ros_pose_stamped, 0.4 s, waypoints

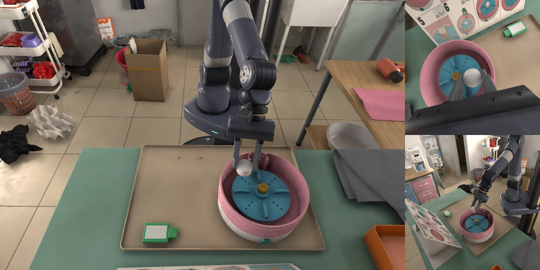R 446 331 150, 47 23 -85, 44 -90 0, 38. Base. Camera 835 447 652, -59 -38 -71, -56 83 2
pose: {position: {x: 0.4464, y: 0.3310, z: 0.1496}, orientation: {x: -0.937, y: -0.216, z: -0.268, w: 0.062}}
gripper: {position: 0.0384}
base: {forward: 0.0000, left: 0.0000, turn_left: 0.000}

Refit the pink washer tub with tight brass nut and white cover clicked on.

pose: {position: {x: 0.4416, y: 0.3881, z: 0.1256}, orientation: {x: -0.924, y: -0.262, z: -0.266, w: 0.076}}
gripper: {position: 0.0285}
base: {forward: -0.0003, left: 0.0000, turn_left: 0.000}
